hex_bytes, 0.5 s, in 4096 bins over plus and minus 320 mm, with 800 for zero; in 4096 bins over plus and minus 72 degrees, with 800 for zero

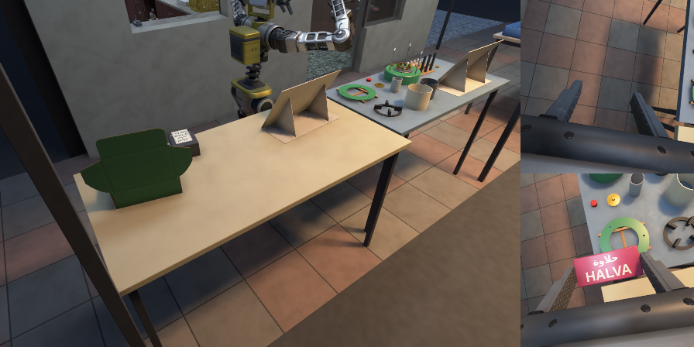R 473 487 1890, 43 86 28, 54 0 -84, 89. L 178 485 2343, 44 85 28, 54 0 -84, 69. Base. Camera 881, 0 62 78, 100 1 0

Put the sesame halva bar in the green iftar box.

8008008008008008003608008008008008008005E66B58047C2
